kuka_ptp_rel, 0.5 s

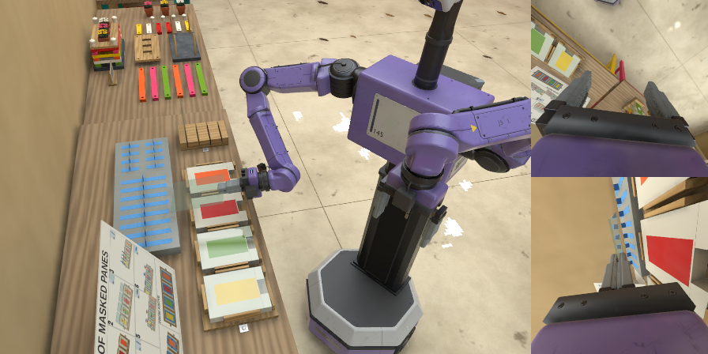R joints 74 61 62 121 -142 -130 82, 490 -370 84, 72 -67 -20, -15 14 -98, 2. L joints 152 24 36 76 2 -112 62, 528 221 423, 0 0 -100, 0 100 0, 94. Torso joints 805. Base. Camera 1121 405 1054, -54 -50 -68, -70 72 2

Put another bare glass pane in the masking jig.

R: PTP_REL {A1 -13.02, A2 -5.13, A3 -2.16, A4 -2.68, A5 -8.14, A6 -15.89, A7 13.99}
R: GRIP(0.4)
L: PTP_REL {A1 -0.08, A2 -0.03, A3 0.00, A4 -0.08, A5 -0.01, A6 0.00, A7 -0.03}
